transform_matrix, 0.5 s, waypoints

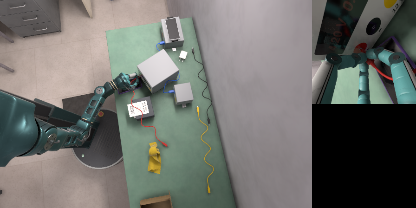R 221 453 50, 45 62 -64, -38 -51 -77, 1, tips 0 -2 146, 11 6 150, -10 6 150. Base. Camera 476 117 1253, -7 18 -98, 94 35 0
matrix: 0.805 -0.381 0.454 0.221 -0.593 -0.511 0.622 0.453 -0.005 -0.770 -0.638 0.050; gripper: 0.001; thumb: 0.000 -0.002 0.146; index: 0.011 0.006 0.150; middle: -0.010 0.006 0.150
base: 0.000 0.000 0.000

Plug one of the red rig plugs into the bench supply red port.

matrix: 0.804 -0.382 0.456 0.223 -0.595 -0.509 0.622 0.457 -0.005 -0.771 -0.636 0.050; gripper: 0.038; thumb: 0.000 0.010 0.137; index: -0.033 -0.014 0.101; middle: 0.034 -0.013 0.102
